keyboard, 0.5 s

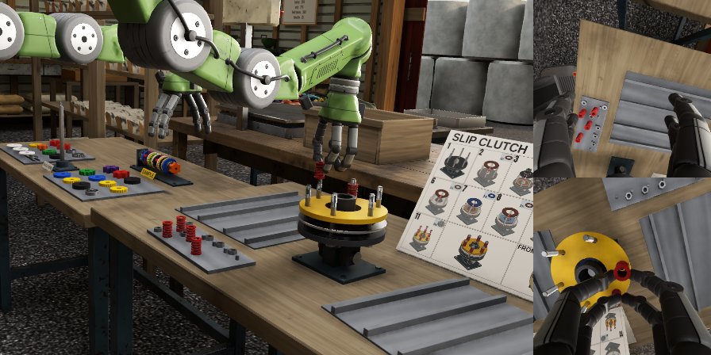R 147 236 1191, -8 100 -4, -33 1 94, 13, tips 18 -14 146, 18 15 146, -18 6 143, -18 -7 143. L -198 216 1434, 0 100 0, 65 0 76, 126, tips 19 74 147, 18 -74 147, -18 -74 146, -18 74 147. Base. Camera 1250, 1 22 98, 100 -6 0

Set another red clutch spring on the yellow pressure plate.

R> f30 x13
